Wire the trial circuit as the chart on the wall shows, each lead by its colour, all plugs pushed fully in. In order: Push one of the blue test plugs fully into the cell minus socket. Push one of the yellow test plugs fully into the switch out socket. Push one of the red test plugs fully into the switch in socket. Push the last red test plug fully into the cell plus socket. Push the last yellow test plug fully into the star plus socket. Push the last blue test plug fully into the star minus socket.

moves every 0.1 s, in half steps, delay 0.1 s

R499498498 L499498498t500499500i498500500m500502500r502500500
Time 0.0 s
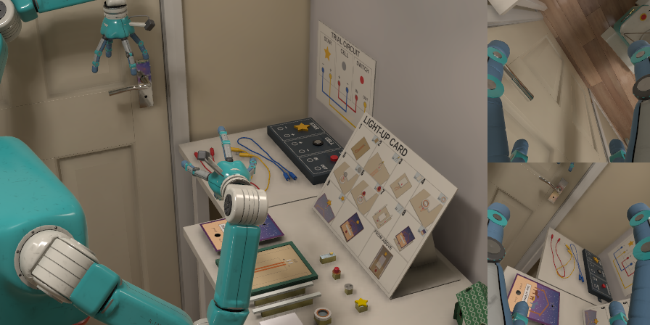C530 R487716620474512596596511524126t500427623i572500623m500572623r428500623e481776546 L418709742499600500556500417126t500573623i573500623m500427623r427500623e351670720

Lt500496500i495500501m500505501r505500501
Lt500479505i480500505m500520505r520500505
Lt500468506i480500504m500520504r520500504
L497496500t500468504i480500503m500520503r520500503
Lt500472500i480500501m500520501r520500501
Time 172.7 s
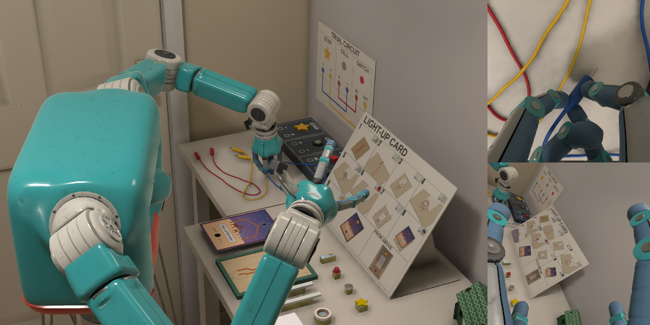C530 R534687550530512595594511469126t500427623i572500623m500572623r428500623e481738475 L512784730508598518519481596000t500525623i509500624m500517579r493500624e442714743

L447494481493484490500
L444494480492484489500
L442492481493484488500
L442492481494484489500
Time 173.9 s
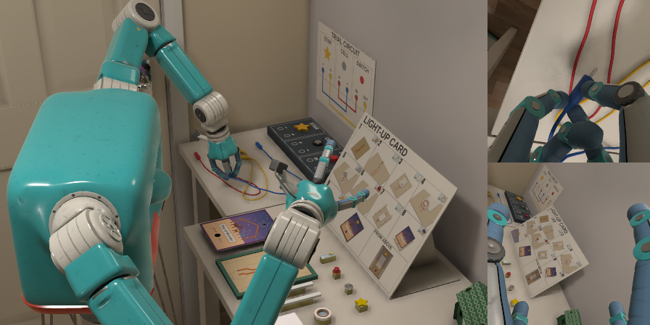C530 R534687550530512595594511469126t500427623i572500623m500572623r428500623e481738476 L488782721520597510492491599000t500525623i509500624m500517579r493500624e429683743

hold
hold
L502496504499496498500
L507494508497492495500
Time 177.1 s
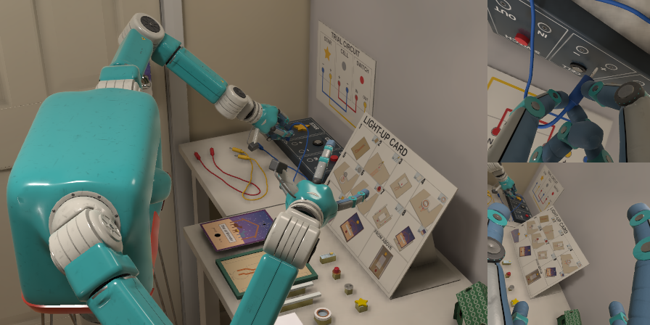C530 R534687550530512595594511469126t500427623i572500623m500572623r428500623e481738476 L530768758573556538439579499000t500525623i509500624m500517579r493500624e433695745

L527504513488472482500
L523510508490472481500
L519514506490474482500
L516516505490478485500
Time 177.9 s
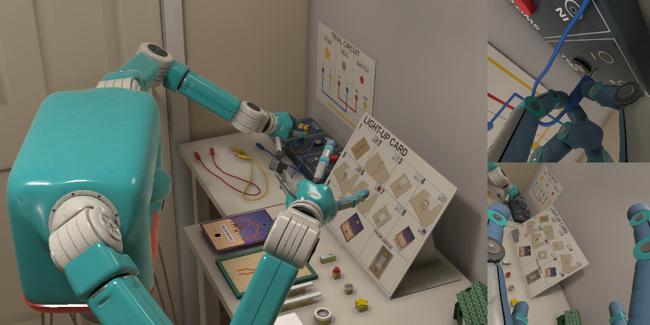C530 R534687550530512595594511469126t500427623i572500623m500572623r428500623e481738476 L537772761570548553460588474000t500525623i509500624m500517579r493500624e437713744

hold
hold
hold
hold
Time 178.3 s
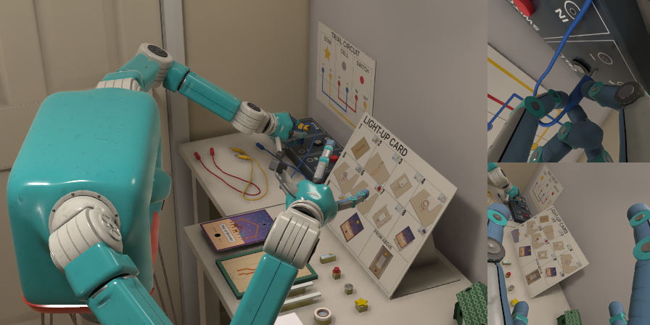C530 R534687550530512595594511469126t500427623i572500623m500572623r428500623e481738476 L537772761570548553459588474000t500525623i509500624m500517579r493500624e437712744

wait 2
L500500500498500501500
L500504500
L500508500499500503500
L497510499499500503500
L497508499499500503500
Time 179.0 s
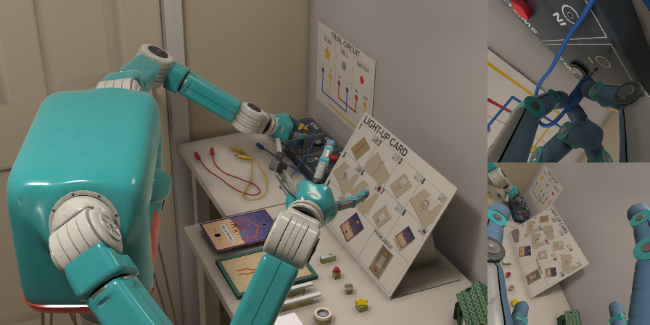C530 R534687550530512595594511469126t500427623i572500623m500572623r428500623e481738476 L537773761569550552458587473000t500525623i509500624m500517579r493500624e437713744

L498508501
L500506500
L499504498
hold
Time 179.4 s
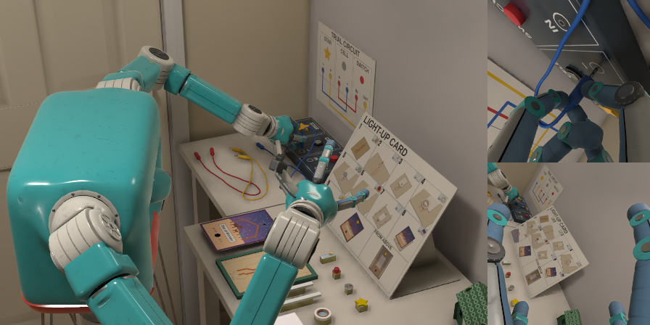C530 R534687550530512595594511469126t500427623i572500623m500572623r428500623e481738476 L537775761569550552457586473000t500525623i509500624m500517579r493500624e438715744

L498498501
L498498501
hold
hold
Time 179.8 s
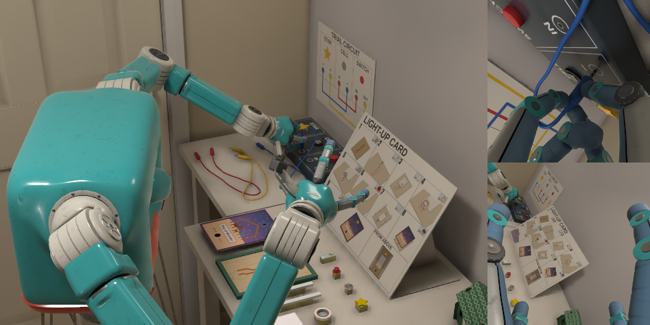C530 R534687550530512595594511469126t500427623i572500623m500572623r428500623e481738476 L537776761569550552457586473000t500525623i509500624m500517579r493500624e438715744

L498502501
L497508499
L497512499
L498512501
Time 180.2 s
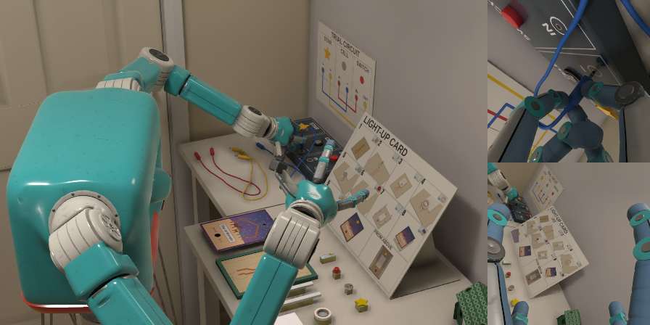C530 R534687550530512595594511469126t500427623i572500623m500572623r428500623e481738476 L537776761569550552458586473000t500525623i509500624m500517579r493500624e438716744

L498510501i497500498r501500499
Li495500496r501500498
Li494500496
Li493500495r504500497
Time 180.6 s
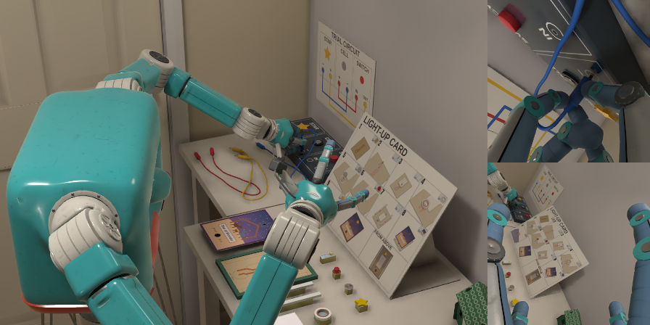C530 R534687550530512595594511469126t500427623i572500623m500572623r428500623e481738476 L537777761569550552458587473000t500525623i508500623m500517579r491500624e438716743

Li492500495r507500497
Li504500499r498500498
Li508500500r492500500
Lt500499499i508500500r492500500
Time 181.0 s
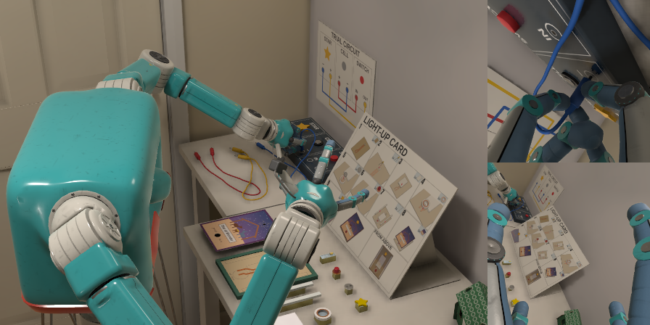C530 R534687550530512595594511469126t500427623i572500623m500572623r428500623e481738476 L537778761569550552458586473000t500525623i509500622m500517579r490500622e438717743

Li508500500r491500500
Lt500501500i504500501r497500501
Lt500501501i501500501r501500501
Li499500501
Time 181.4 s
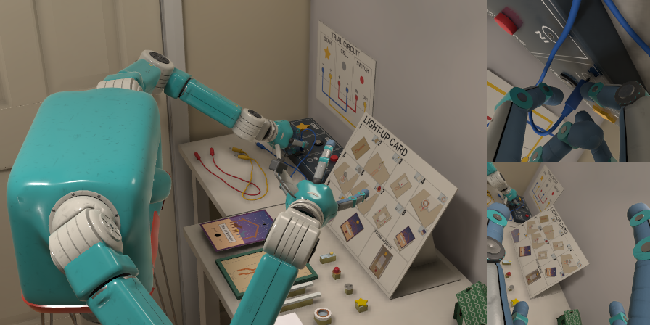C530 R534687550530512595594511469126t500427623i572500623m500572623r428500623e481738476 L537778761569551552457586473000t500524623i517500622m500517579r482500623e438717743

Lr503500500
hold
Li499500500
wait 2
L500494500
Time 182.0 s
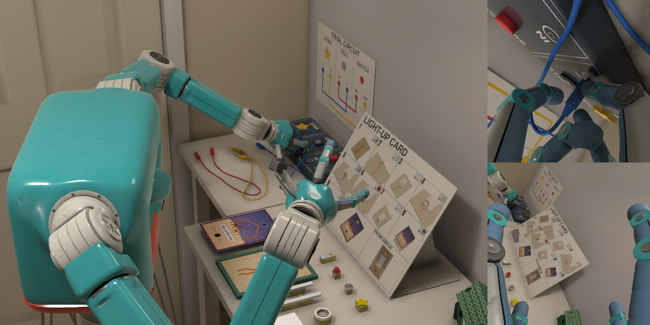C530 R534687550530512595594511469126t500427623i572500623m500572623r428500623e481738476 L537778761569550552457586473000t500525624i515500623m500517579r485500623e438717743

L501492502
hold
L498496501
hold
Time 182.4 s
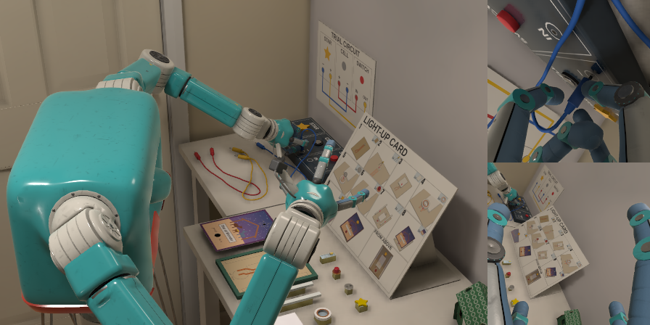C530 R534687550530512595594511469126t500427623i572500623m500572623r428500623e481738476 L537777761569550552457586473000t500525624i515500623m500517579r485500623e438716743

hold
L500498500
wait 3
L501498502
hold
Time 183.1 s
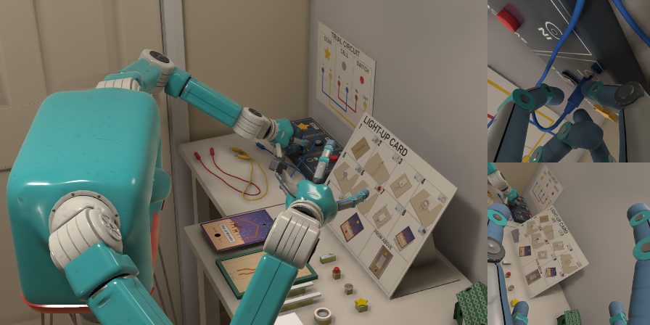C530 R534687550530512595594511469126t500427623i572500623m500572623r428500623e481738476 L537777761569550552457586473000t500525624i515500623m500517579r485500623e438716743

hold
hold
Li492500500r508500500
hold
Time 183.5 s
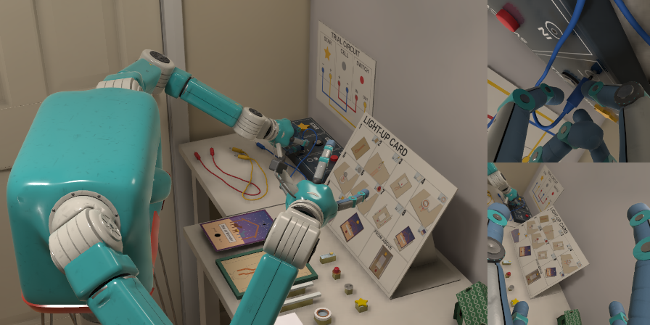C530 R534687550530512595594511469126t500427623i572500623m500572623r428500623e481738476 L538777761569550552457586473000t500525624i515500623m500517579r485500623e438716743

Li493500500
Lr505500499
Li494500499r507500498
Li491500497r510500496
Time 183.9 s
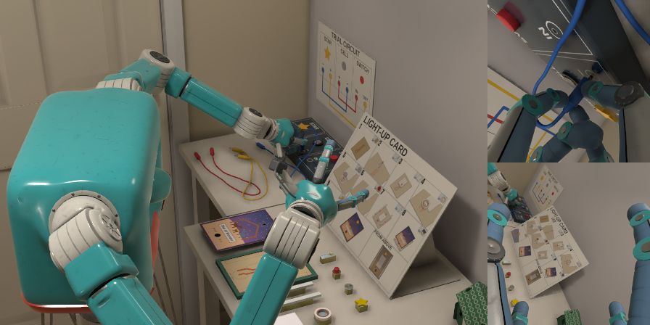C530 R534687550530512595594511469126t500427623i572500623m500572623r428500623e481738476 L538777761569550552457586473000t500525624i510500624m500517579r490500624e438716743

Li489500496r511500495
Li487500494r513500493
Li486500492
Li488500493r512500493
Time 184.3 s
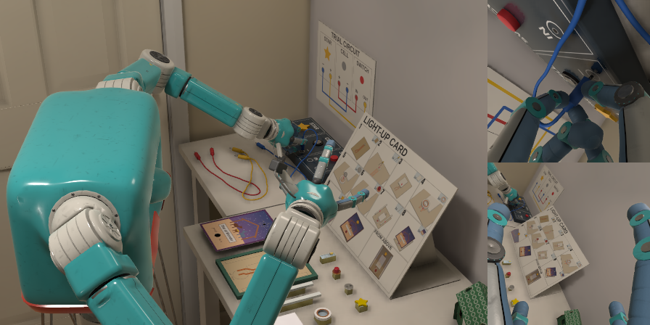C530 R534687550530512595594511469126t500427623i572500623m500572623r428500623e481738476 L538777761569550552457586473000t500525624i508500625m500517579r492500625e438716743

hold
hold
L498506501
L497512499
L495518498
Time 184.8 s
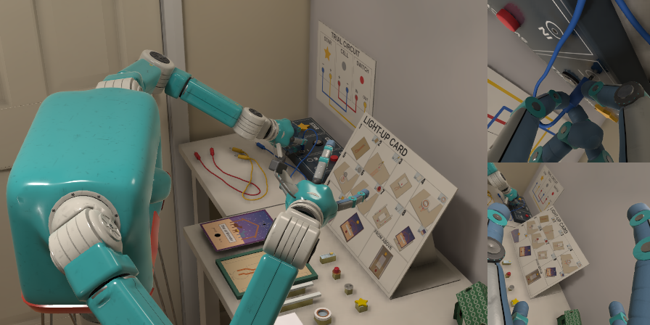C530 R534687550530512595594511469126t500427623i572500623m500572623r428500623e481738476 L538778761569550552458587473000t500525624i508500624m500517579r492500624e438717743

L495522498i498500499r502500499
L496522500i497500497r504500498
Lr506500497
Li495500496r508500495
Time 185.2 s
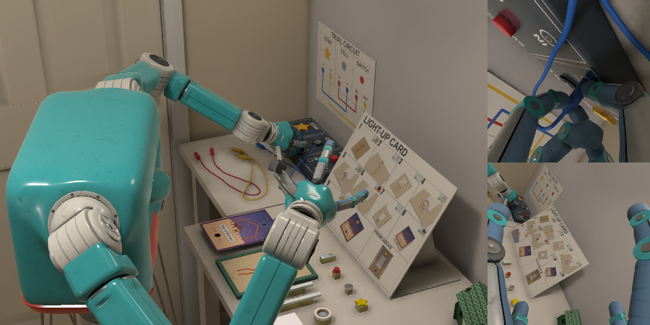C530 R534687550530512595594511469126t500427623i572500623m500572623r428500623e481738476 L537779761569549552458587474000t500525624i509500623m500517579r491500624e438719743

Li493500496r510500494
Li491500496r511500494
hold
hold
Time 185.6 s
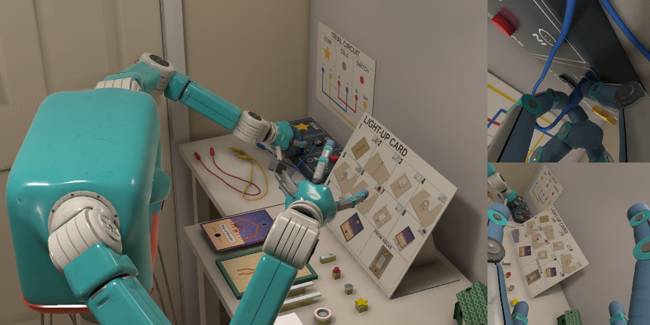C530 R534687550530512595594511469126t500427623i572500623m500572623r428500623e481738476 L537779761569549552458587474000t500525624i509500623m500517579r492500623e438719743

L497508499
L497500499
L500492500
L500492500
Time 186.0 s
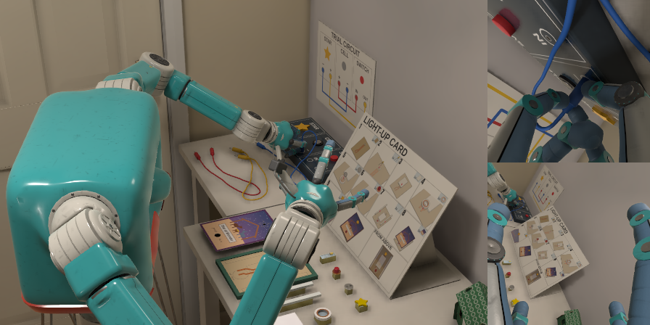C530 R534687550530512595594511469126t500427623i572500623m500572623r428500623e481738476 L537779761569550552457586473000t500525624i509500623m500517579r492500623e438718743

L500492500i497500500r502500500
Li495500499r503500500
Li493500498r504500499
Li491500496r507500498
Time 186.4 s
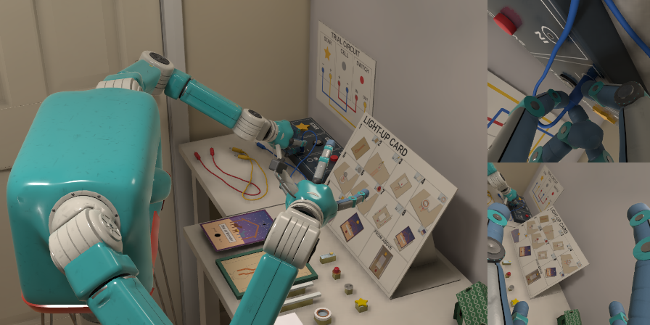C530 R534687550530512595594511469126t500427623i572500623m500572623r428500623e481738476 L537778761569551552457586473000t500525624i509500625m500517579r491500625e438717743

Li490500495r509500496
Li489500493r510500494
L501496502
hold
hold
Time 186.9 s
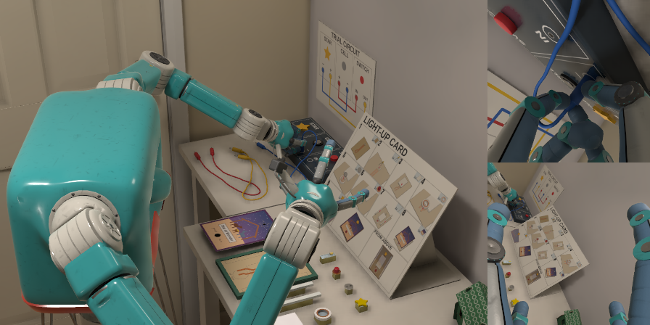C530 R534687550530512595594511469126t500427623i572500623m500572623r428500623e481738476 L537778761569551552457586473000t500525624i508500624m500517579r492500624e438717743

hold
Li508500500r492500500
hold
Li508500500r492500500
Lt500499499i506500501r496500501
Lt500498498i501500501r500500501
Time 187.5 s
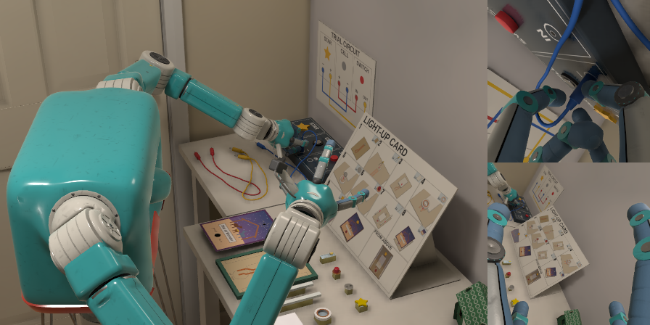C530 R534687550530512595594511469126t500427623i572500623m500572623r428500623e481738476 L538778761569550552457586473000t500525624i515500623m500517579r484500624e438717743

Lt500497497r502500500
Lt500499499i498500500r503500500
Lt500501501
Lt500502502r500500499
Li500500499
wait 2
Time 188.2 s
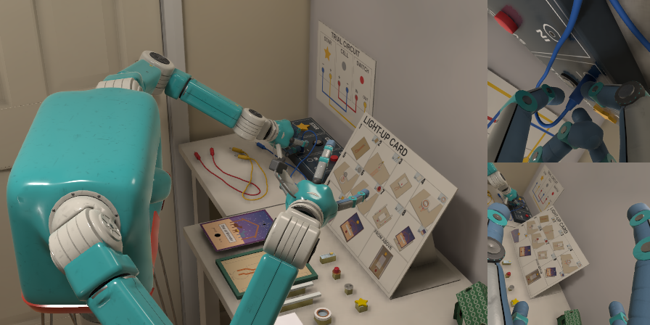C530 R534687550530512595594511469126t500427623i572500623m500572623r428500623e481738476 L538778761569550552457586473000t500525623i514500623m500517579r486500623e438717743

hold
hold
L497498499
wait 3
L496492497
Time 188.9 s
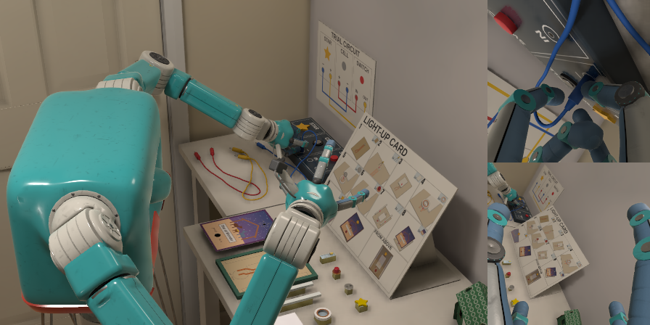C530 R534687550530512595594511469126t500427623i572500623m500572623r428500623e481738476 L537778761569550552457586473000t500525623i515500623m500517579r485500623e438717743

L493484495499502503500
L486474492498504505500
L482466492499506507500
L477460495497510511500
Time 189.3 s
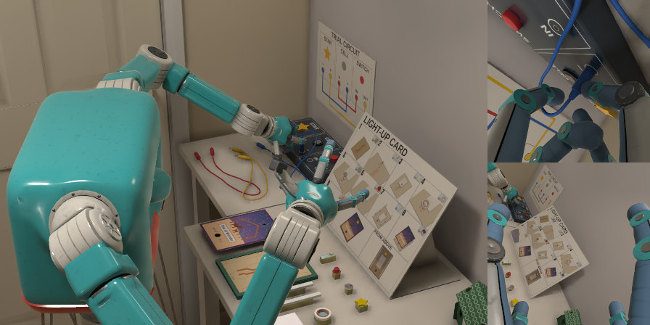C530 R534687550530512595594511469126t500427623i572500623m500572623r428500623e481738476 L535774760568553550454585474000t500525623i515500623m500517579r485500623e436711745

L473456496495514516500
L473456501496518522500
L472458504495522525500
L472466506494522526500
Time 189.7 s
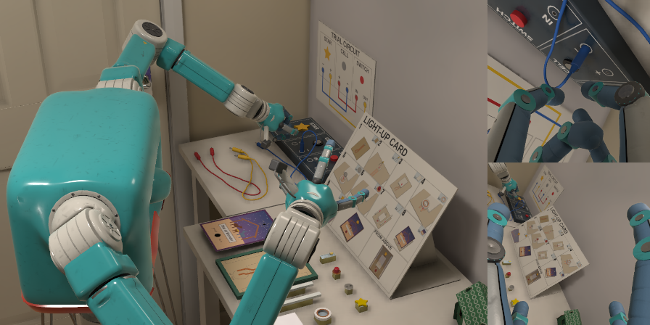C530 R534687550530512595594511469126t500427623i572500623m500572623r428500623e481738476 L529766759565565540439576478000t500525623i515500623m500517579r485500623e434692745

L468472508495522528500
L465484510494522526500
L461492512492522527500
L458502511493522529500
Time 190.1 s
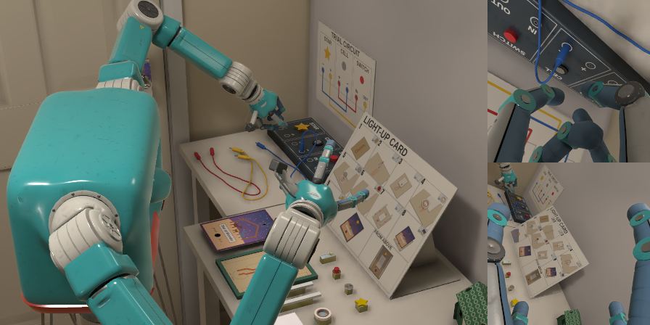C530 R534687550530512595594511469126t500427623i572500623m500572623r428500623e481738476 L522762761556578527422561486000t500525623i515500623m500517579r485500623e432679742

L457506509495524528500
L457510509494524526500
L458508511494524526500
L459510509492524527500
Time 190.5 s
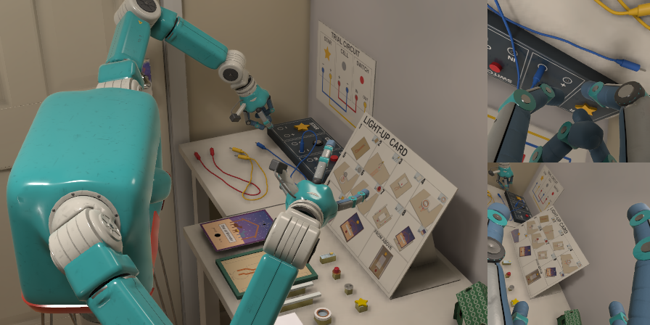C530 R534687550530512595594511469126t500427623i572500623m500572623r428500623e481738476 L513764764543589516410544498000t500525623i515500623m500517579r485500623e432676741

L461510508494524526500
L463516507494522526500
L467524506495522525500
L475534504495520521500
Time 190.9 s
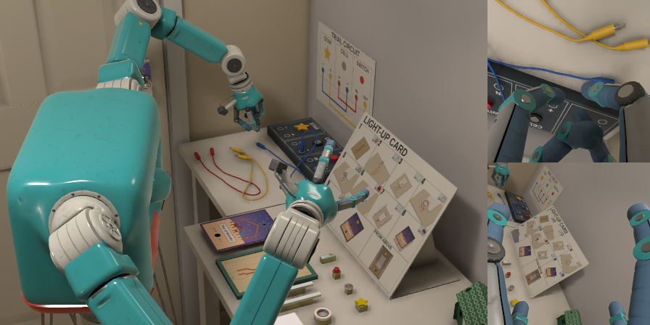C530 R534687550530512595594511469126t500427623i572500623m500572623r428500623e481738476 L505769765527596506404526512000t500525623i515500623m500517579r485500623e432679742

L482544505495518521500
L487550505496516518500
L490552503498514517500
L492548502499512514500
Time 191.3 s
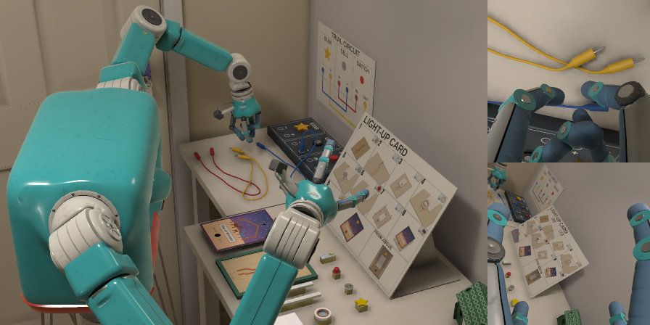C530 R534687550530512595594511469126t500427623i572500623m500572623r428500623e481738476 L501779766514599500404513523000t500525623i515500623m500517579r485500623e435690744

L494542501498510513500
L496530500498508508500
L496518500498504505500
L497506499
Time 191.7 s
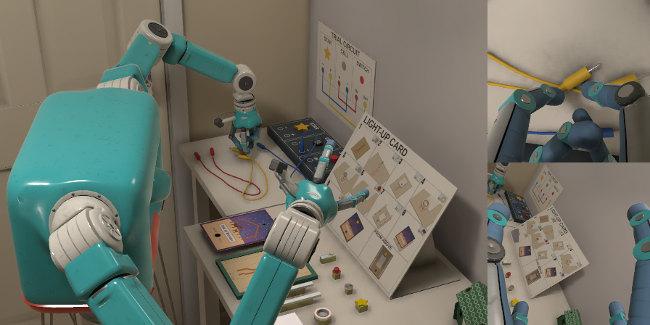C530 R534687550530512595594511469126t500427623i572500623m500572623r428500623e481738476 L500787766507600498404507528000t500525623i515500623m500517579r485500623e438698745

hold
L498498501
L498498501
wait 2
Lt500518500
hold
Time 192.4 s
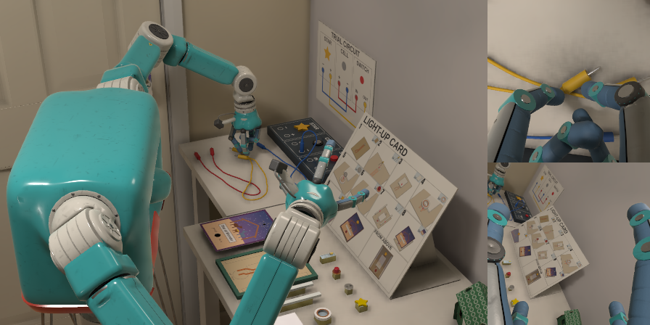C530 R534687550530512595594511469126t500427623i572500623m500572623r428500623e481738476 L500787766506600498404507528000t500525623i515500623m500517579r485500623e438698745

hold
hold
Lt500502500
hold
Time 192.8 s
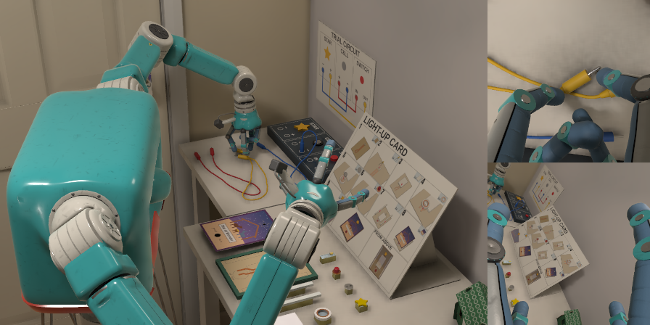C530 R534687550530512595594511469126t500427623i572500623m500572623r428500623e481738476 L500787766506600498404507528012t500543623i515500623m500517579r485500623e438698745

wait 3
L499500498500508500500
L499502494500518500500
L497506490500524500500
L496508488501528502500
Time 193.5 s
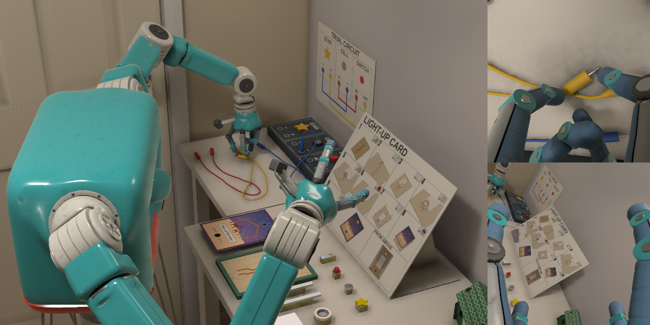C530 R534687550530512595594511469126t500427623i572500623m500572623r428500623e481738476 L500788765506600498408506538012t500543623i515500623m500517579r485500623e438699745

L498508492500522500500
L500508496500512500500
L499506498
L499502498
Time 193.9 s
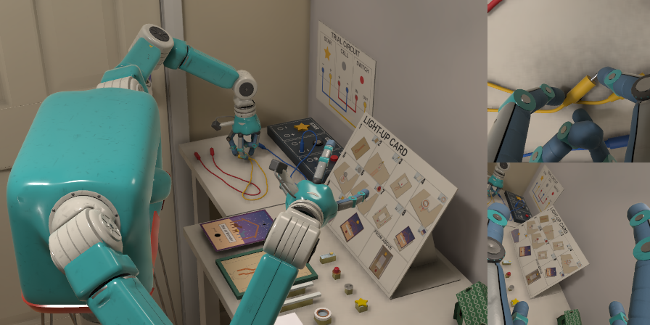C530 R534687550530512595594511469126t500427623i572500623m500572623r428500623e481738476 L500790764505600497412506548012t500543623i515500623m500517579r485500623e438700745

hold
hold
hold
L498496501500492500500
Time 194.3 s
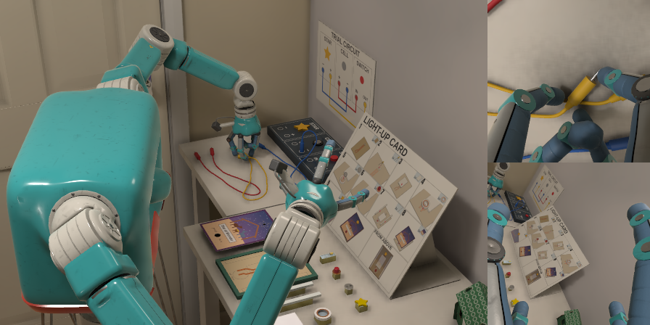C530 R534687550530512595594511469126t500427623i572500623m500572623r428500623e481738476 L500790764505600497412506548012t500543623i515500623m500517579r485500623e438700745

L499492503500482500500
L499490503499480498500
L501492502499480498500
L500494500
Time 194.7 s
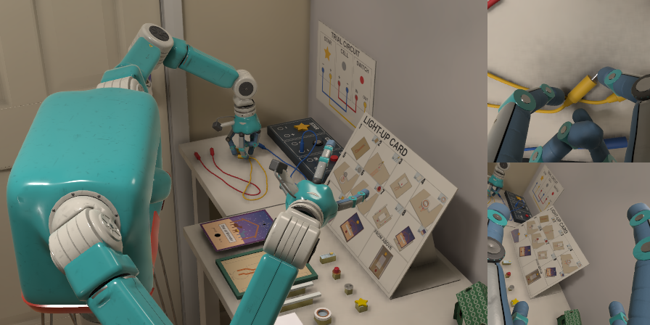C530 R534687550530512595594511469126t500427623i572500623m500572623r428500623e481738476 L500789764506600498407507536012t500543623i515500623m500517579r485500623e438699745

L500496500500496500500
hold
hold
L500500500
L500504500
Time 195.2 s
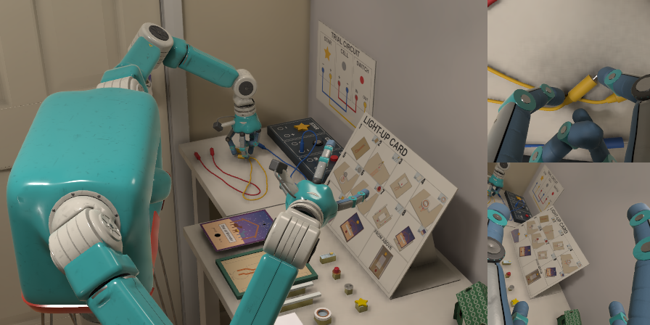C530 R534687550530512595594511469126t500427623i572500623m500572623r428500623e481738476 L500789764506600498406507534012t500543623i515500623m500517579r485500623e438699745

L499504498
L497504499
hold
hold
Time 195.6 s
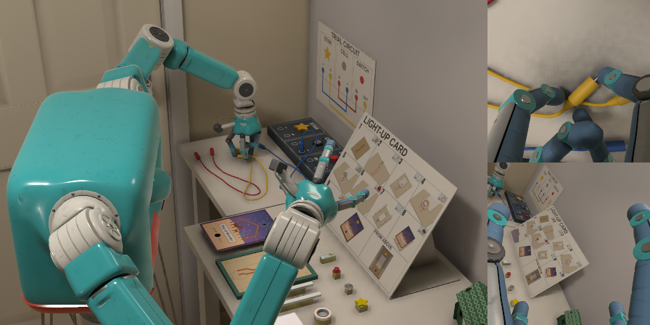C530 R534687550530512595594511469126t500427623i572500623m500572623r428500623e481738476 L500790764506600498406507534013t500543623i515500623m500517579r485500623e438700745

L500498500
hold
hold
L498496501498500496500t500499500
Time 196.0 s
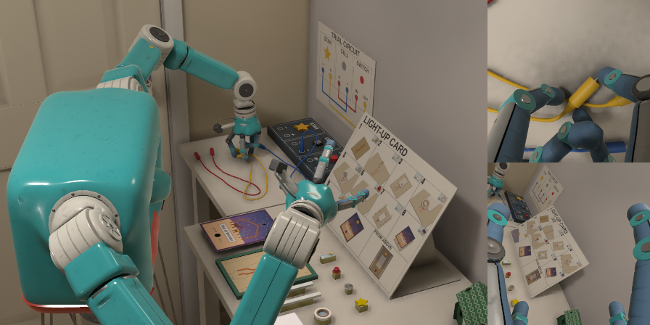C530 R534687550530512595594511469126t500427623i572500623m500572623r428500623e481738476 L500790764506600498406506534013t500543623i515500623m500517579r485500623e438700745

L496494502498500492500t500498499
hold
L497496499498500496500t500500499
Lt500501501
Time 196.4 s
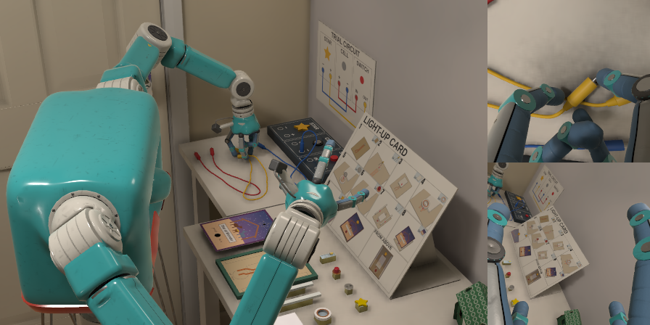C530 R534687550530512595594511469126t500427623i572500623m500572623r428500623e481738476 L500790764510599496407511534011t500542622i515500623m500517579r485500623e437699745

hold
Lt500501501
hold
hold
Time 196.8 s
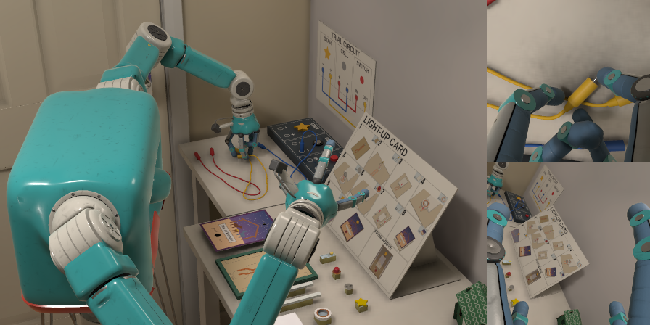C530 R534687550530512595594511469126t500427623i572500623m500572623r428500623e481738476 L500790764510599496407511534012t500543623i515500623m500517579r485500623e437699745

L500500500
hold
hold
L497500499t500500499
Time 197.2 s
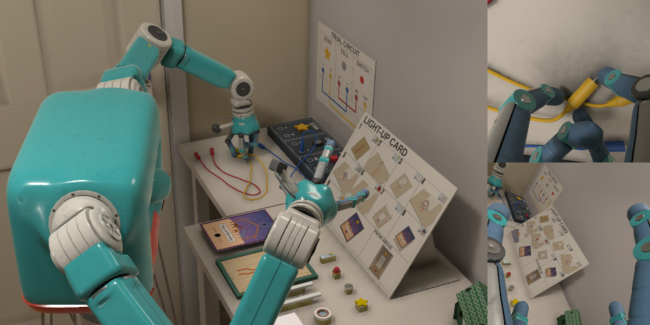C530 R534687550530512595594511469126t500427623i572500623m500572623r428500623e481738476 L500790765510599496407511534012t500543623i515500623m500517579r485500623e437699745

Lt500499499
Lt500498499
L500498500t500498499
Lt500499500i492500500r508500500
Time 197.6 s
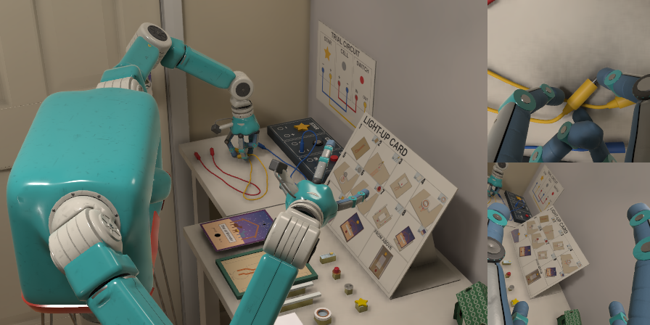C530 R534687550530512595594511469126t500427623i572500623m500572623r428500623e481738476 L500790764510599496407511534011t500541622i515500623m500517579r485500623e437699745

Lt500501501
Lt500502501
Li495500499r505500499
Li492500498r508500497
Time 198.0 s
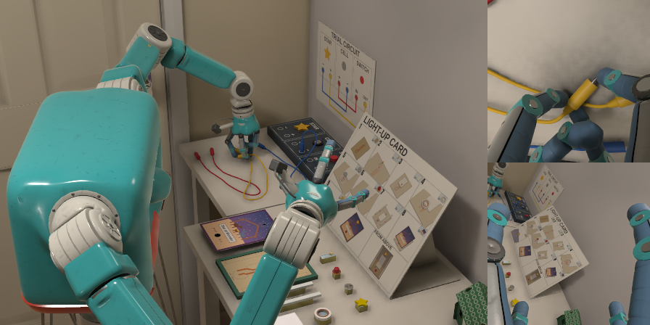C530 R534687550530512595594511469126t500427623i572500623m500572623r428500623e481738476 L500790764510599496407511534012t500543623i509500624m500517579r491500624e437699745

Li491500497r509500496
Lt500499500i489500496r510500495
Lt500498500i495500497r504500497
Lt500496500i501500499r499500500
